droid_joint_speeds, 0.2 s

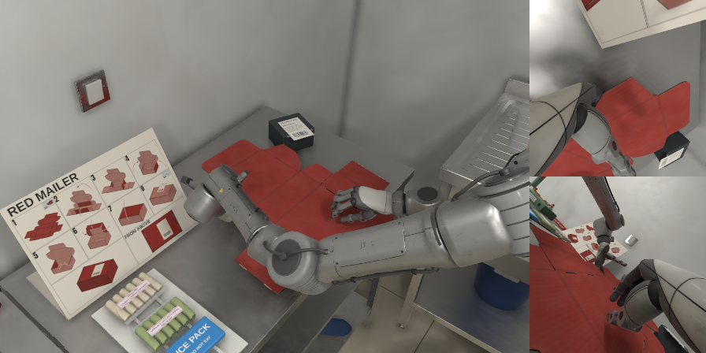R joints 6 30 -60 102 -64 -36 83, 502 -31 58, 63 17 -76, 65 42 64, 16, tips 16 34 135, 25 66 136, 7 66 136, -11 67 131. L joints 45 25 -35 57 89 -60 103, 763 87 88, 14 -99 -6, -13 -8 99, 104, tips 9 10 133, 25 -112 135, 7 -113 135, -11 -113 131. Torso joints 901. Base. Camera 68 854 1001, 48 -60 -64, -78 -62 1

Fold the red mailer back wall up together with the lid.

[0.14, -0.11, 0.11, -0.45, -0.22, 0.24, 0.37, 0.86, 0.000, 0.000, 0.000, 0.000, 0.000, 0.000, 0.000, 0.000, 0.000, 0.000, 0.000, 0.000, -0.01, 0.01, 0.00, 0.04, -0.01, 0.00, 0.03, 0.00, 0.000, 0.000, 0.000, 0.000, 0.000, 0.000, 0.000, 0.000, 0.000, 0.000, 0.000, 0.000, -0.005, 0.000, 0.000, 0.00]
